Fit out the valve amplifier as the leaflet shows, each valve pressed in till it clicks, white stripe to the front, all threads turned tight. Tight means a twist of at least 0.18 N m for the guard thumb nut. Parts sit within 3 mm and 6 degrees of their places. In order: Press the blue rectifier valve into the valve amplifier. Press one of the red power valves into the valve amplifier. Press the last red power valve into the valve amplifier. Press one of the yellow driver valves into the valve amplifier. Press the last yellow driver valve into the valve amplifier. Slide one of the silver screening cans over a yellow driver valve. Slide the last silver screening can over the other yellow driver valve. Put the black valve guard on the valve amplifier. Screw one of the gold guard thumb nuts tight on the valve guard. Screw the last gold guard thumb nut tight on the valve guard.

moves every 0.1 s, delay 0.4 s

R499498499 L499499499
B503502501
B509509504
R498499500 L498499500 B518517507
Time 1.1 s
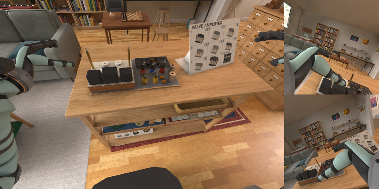C551 R575535314409533527524489596080t513490603i518589604m503590605e634573229 L444551326562530572568525431081t513510603i518411604m503411605e401607254

B527525510
L493502503 B534532514
B539538516
B543542517
B545544518
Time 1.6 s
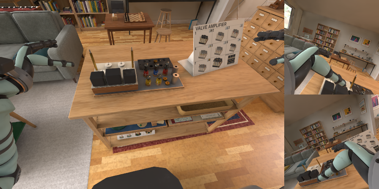C551 R574535314409532527524489596080t513490603i518589604m503590605e634573230 L443550326562530573568525431081t513510603i518411604m503411605e400607254

B545544519
B543542518
B540538516
B535533514
B528527512
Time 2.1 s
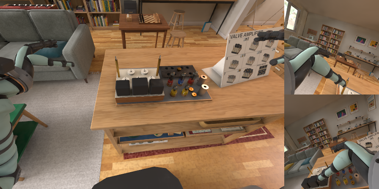C551 R575535314409533527524489596080t513490603i518589604m503590605e637573226 L443551326562531572568524431081t513510603i518411604m503411605e404607252

B520519508
B511510504
hold
hold
hold
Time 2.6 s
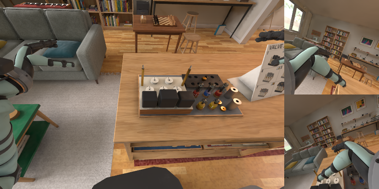C551 R575535313410533527524489596080t513490603i518589604m503590605e636573227 L444551325562530572568524431081t513510603i518411604m503411605e404607252

hold
hold
hold
hold
hold
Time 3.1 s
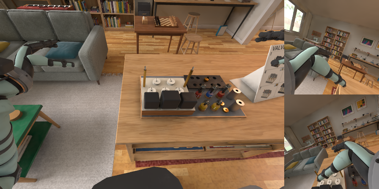C551 R575535314409533527524489596080t513490603i518589604m503590605e633573230 L443551326562530572568525431081t513510603i518411604m503411605e400607254

hold
hold
R499498500
R500496503502500500500
R502493510506501501500
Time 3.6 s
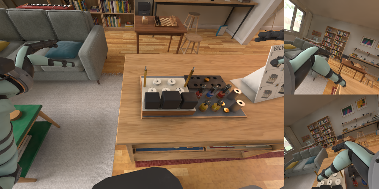C551 R575535314409533527524489596080t513490603i518589604m503590605e634573229 L444551326562530572568525431081t513510603i518411604m503411605e401607254

R505490518510503502500
R507487526514504502500
R509484534518505501500e500505522
R509481539522507500500e499504527
R508479543526509498500e496506535
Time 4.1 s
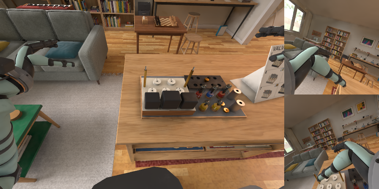C551 R576534318409530530526484595080t513490603i518589604m503590605e634574231 L444551326562530572568525431081t513510603i518411604m503411605e401607254

R505479546530510495500e495504538
R500479546533511491500e494500540
R493479543536512487500e492497543
R484479537539512482500e489494545
R474482530541511477500e487492545
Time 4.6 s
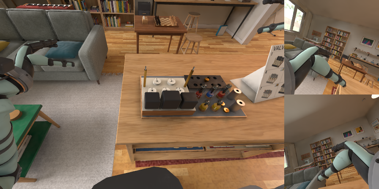C551 R581524340414515549535448578080t513490603i518589604m503590605e633577246 L444551326562531572568525431081t513510603i518411604m503411605e401607254

R464487522543510472500e486487543
R456494514545507468500
R452503506545503465500
R453515499544500463500e487472530
R459526495541496461500e488468525
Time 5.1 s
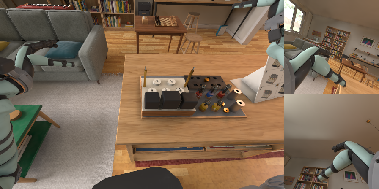C551 R573514362428496569519403515080t513490603i518589604m503590605e628573268 L444551326562531572568525431081t513510603i518411604m503411605e401607254

R471536493537492460500e489467520
R485542493531490459500e490467516
R501543494524489461500e491469512
R515540495517488463500e491471510
R525535494511489466500e493475505
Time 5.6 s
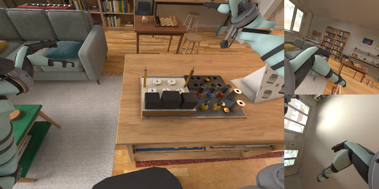C551 R550522363423489563459433438080t513490603i518589604m503590605e621560286 L444551326562530572568525431081t513510603i518411604m503411605e401607253

R531528494506492471500e495478504
R533520494503494475500e496481501
R532514493500495479500e496484501 Le501500499
R528508493498497484500e496487501
R521504494498499488500e497490502
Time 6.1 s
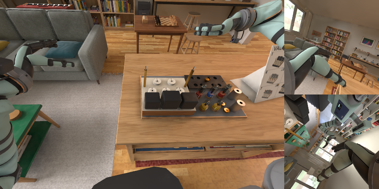C551 R556545360415524547450494413080t513490603i518589604m503590605e617544291 L444551325562530572568525431081t513510603i518411604m503411605e401607253

R513502496498499492500
R506500497499500496500
hold
R499498498
hold
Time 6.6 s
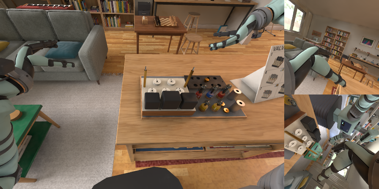C551 R571553358424550542456508411080t513490603i518589604m503590605e616535290 L444551326562530572568525431081t513510603i518411604m503411605e401607253

hold
hold
hold
R498497497
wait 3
R502503497498500497500t500505501i500495501m500494500
R505509496496500493500t500511501i500489501m500489500
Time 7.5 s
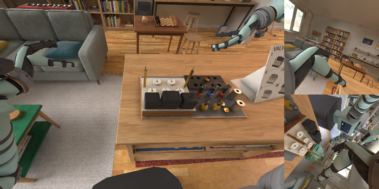C551 R572553357425551542456509411080t513490603i518589604m503590605e616535289 L444551326562530572568525431081t513510603i518411604m503411605e401607253

R510517495494500488500i500488501m500488500
R515525494491501484500t500513500i500488500m500488500
R519532493489501480500t500509500i500494500
R520537492487501478500t500512500i500493500m500496500
R520538492487501477500t500502500i500499500
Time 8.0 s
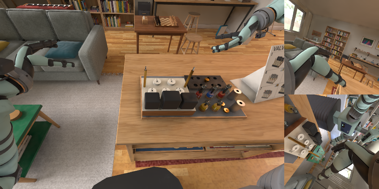C551 R574555357428556540457508410077t513494604i518584605m503585605e616535290 L444551326562530572568525431081t513510603i518411604m503411605e401607253

R521538492487501476500t500503500i500499500m500499500
R521539492486502476500t501519497i500488499m500492499
R519538492486502477500t500501500i500498500m500498500
R516535493488501479500t500506500i500495500m500497500
R514530494490501482500t499491501i500504500
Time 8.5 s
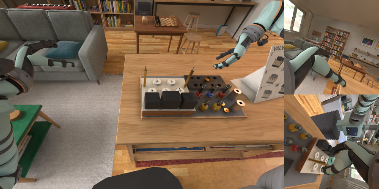C551 R585575353455585526458505410050t513509605i518571606m504573605e614536292 L444551326562530572568525431081t513510603i518411604m503411605e401607253

R509521496493500488500
R504513497496500492500t500494500
R501505497
R500500498499500499500
hold
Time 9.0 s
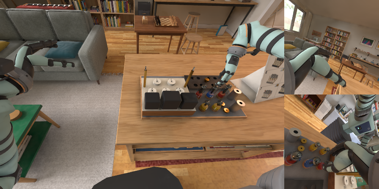C551 R597596349493600504456500410040t513515604i518566605m504569605e609540299 L444551325562531572568525431081t513510603i518411604m503411605e401607253

hold
hold
R500505499t500506500i500495500m500495500
R501513499
R501516499i500495500m500495500
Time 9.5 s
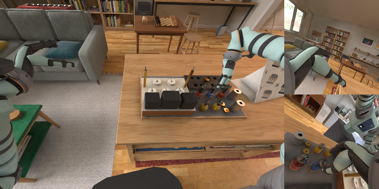C551 R598600349500600499456499410047t513509605i518569605m504569605e607542301 L444551325562530572568525431081t513510603i518411604m503411605e401607253

R501516499t500505500i500495500m500495500
R500511499t500504500i500495500m500495500
R499506498t500504500i500495500m500495500
Rt500504500i500495500m500495500
Rt500499500i500495500m500495500
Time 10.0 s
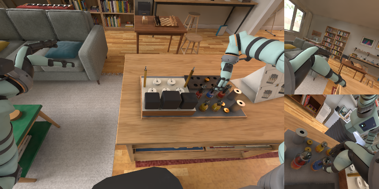C551 R599605349500600499456499410037t513514605i518564605m504564605e606545302 L444551325562530572568525431081t513510603i518411604m503411605e401607253

Rt500501500i500499500m499500500
Rt501513497i500494498m500498499
Rt502525493i499488496m500495498
R499497499t503531489i499482494m501491497
R499490499i499482494
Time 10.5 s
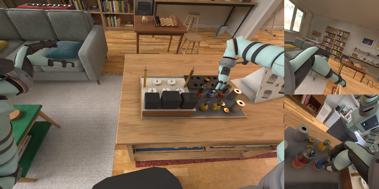C551 R599609349500600499456499410028t513517605i518558606m504558605e606547302 L444551325562530572568525431081t513510603i518411604m503411605e401607253

R499482498500498500500i500480493m501489496
R498475498500490500500
R497471498500483500500
R494467498500477500500
R490463498500473500500
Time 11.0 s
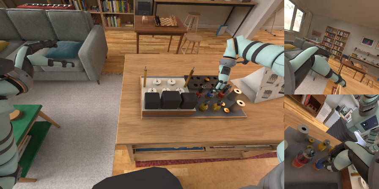C551 R599608349500600499456499410025t513520604i517558605m503558605e606546302 L444551325562530572568525431081t513510603i518411604m503411605e401607253

R485462498500471499500
R481464497500471499500
R477467497500471500500
R474470497500471500500
R471474497499471500500
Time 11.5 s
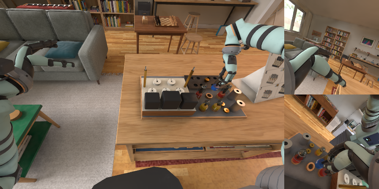C551 R597592349500600500489500401025t513520604i520557605m504558605e603534302 L444551325562530572568525431081t513510603i518411604m503411605e401607253

R468478497499471500500
R465482497500472500500
R463485496500472500500
R462489496500472500500
R462493496500471500500
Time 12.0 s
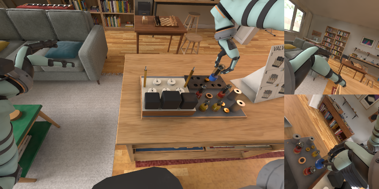C551 R584576348500600500544500410025t513520604i520557605m504558605e596519302 L444551325562530572568525431081t513510603i518411604m503411605e401607253

R462497496500471501500
R462501497500472501500
R463506497500472500500
R464509497500471500500t504529489i497481493
R466514497500471501500
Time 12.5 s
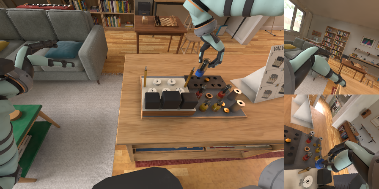C551 R564569347501600500585499447025t513520604i520557605m504558605e587511302 L444551325562530572568525431081t513510603i518411604m503411605e401607253

R470519497500472501500
R475524497500473501500e494516511
R481527497500474501500
R489524498500478501500
R496518498500484501500
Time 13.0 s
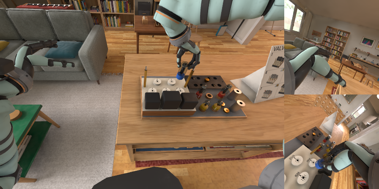C551 R544574345501600501600499500025t513520604i518557605m504558605e579511306 L444551325562530572568525431081t513510603i518411604m503411605e402607253

R500515498500491500500
R501512499500497500500
R500506499
hold
hold
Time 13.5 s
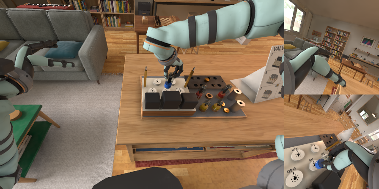C551 R535587345500600500590500543025t514520604i517557605m504558605e578518309 L444551325562530572568525431081t513510603i518411604m503411605e402607253

hold
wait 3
R502499500
hold
hold
R501498499t502529489
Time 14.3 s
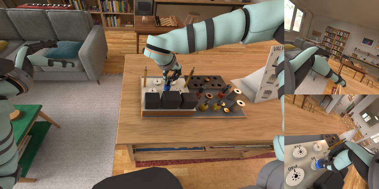C551 R534591345500600500589500545025t514520604i517557605m504558605e578520310 L444551325562530572568525431081t513510603i518411604m503411605e401607253

hold
R501499499500499500500
R501500500500496500500
R502501501500493500500
R502503501
R501504500
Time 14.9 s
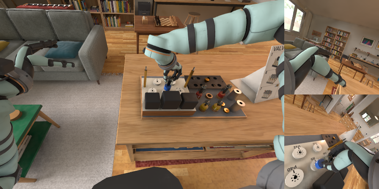C551 R535591345500600500589500545025t514520604i517557605m504558605e579520310 L444551325562530572568525431081t513510603i518411604m503411605e401607253

R500505499
R500504499
hold
hold
hold
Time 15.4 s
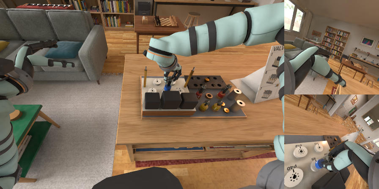C551 R535593346500600500586500551025t514520604i517557605m504558605e580521310 L444551325562530572568525431081t513510603i518411604m503411605e401607253

Rt501528490
hold
R500499499500499500500
hold
hold
R501502499
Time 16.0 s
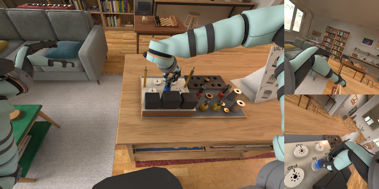C551 R535594346500600500586500551025t514520604i517557605m504558605e579522311 L444551325562530572568525431081t513510603i518411604m503411605e401607253

R501505499
R501506499
R500507499
R501510499
R502512499t503529489
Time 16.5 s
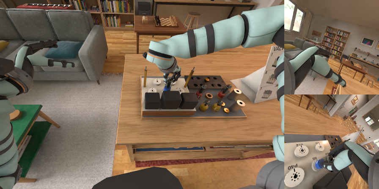C551 R535595346500600500586500552025t513520604i517557605m504558605e580522311 L444551325562530572568525431081t513510603i518411604m503411605e401607253

hold
hold
R502506499
R502502499
R502498499
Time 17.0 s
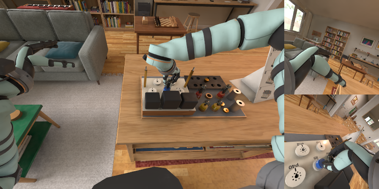C551 R535597347500600501586499551024t513520604i517557605m504557604e579523313 L444551326562530572568525431081t513510603i518411604m503411605e402607254

R502495499
R501495498
hold
hold
hold
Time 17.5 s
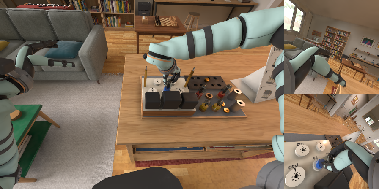C551 R536596346500600500586500552025t513519604i517556605m504557605e580522311 L444551326562530572568524431081t513510603i518411604m503411605e402607253

hold
R501497499t501516496i500491497m500495498
Rt500499500i500499500m500499500
R501489499i500501500m500501500
R502479499t500499500i500502500m500502500
R503472497500498500500t500499500i500502500m500503500
R507471495500494500500t500498500i500503500m500503500
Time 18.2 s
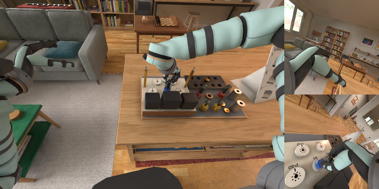C551 R535596345500600500586500552026t513518604i518557605m504557605e579522311 L444551325562530572568525431081t513510603i518411604m503411605e402607253

R520477490500487500500t500493499i500509500m500508500
R535483486500482500500t500490499i500513500m500512500
R545490487500479500500t500492500i500510500m500510500
R550498490500478500500i500506500
R550504497500478500500
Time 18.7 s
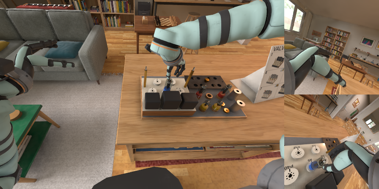C551 R538584344500600500582500557032t513515605i518560605m504560605e583516307 L444551325562530572568525431081t513510603i518411604m503411605e402607253

R548509504500478499500
R546515510499478499500
R542519514500478500500t500501500
R533523515501479500500
R525526513500482500500
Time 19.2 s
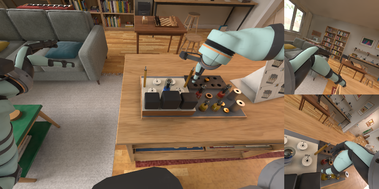C551 R563583341499600501552500585052t513506604i518571605m504571605e611518287 L444551326562530572568525431081t513510603i518411604m503411605e401607253

R514522509500487500500
R505515504501492500500
R500507501501496500500
R499501499
R499498499500500500500
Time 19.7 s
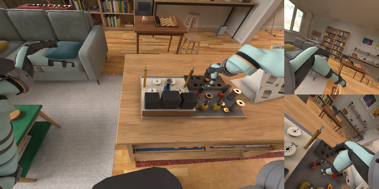C551 R582596348500600500516500599051t513507604i518571605m504571605e625528272 L444551326562530572568525431081t513510603i518411604m503411605e401607253

hold
R499498499
hold
hold
hold
hold
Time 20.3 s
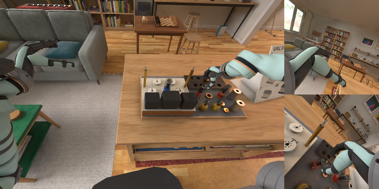C551 R582599349500600500511500599051t513507604i518571605m504571605e625529272 L444551326562530572568525431081t513510603i518411604m503411605e401607253

R499498499
hold
R499498498
R499498498
R499498499
R499500499t500503500i500497500m500497500
R500507499t500505500i500495500m500495500
R500514500t500505500i500495500
R500519500t500505500i500495500m500495500
R500519499t500504500i500495500m500495500
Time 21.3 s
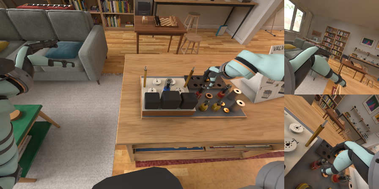C551 R582599349500600500511500599051t513507604i518571605m504571605e625529272 L444551326562530572568525431081t513510603i518411604m503411605e401607253

R500514499t500504500i500495500m500495500
R500507499t500504500i500495500m500495500
R500502498t500504500i500495500m500495500
Rt500504500i500496500m500495500
Rt500504500i500496500m500495500
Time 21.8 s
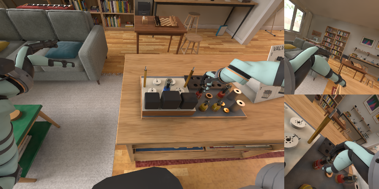C551 R582607349500600500511500599039t513513604i518565605m504565605e624530275 L444551326562530572568525431081t513510603i518411604m503411605e401607253

R499498499t499500500i500495500m499500500
Rt500506499i500497499m500499499
R499497499t501516496i500492498m500496498
R499490499t502526491i499486495m500492497
R499482499500503500500t503527491i499484495m500492497
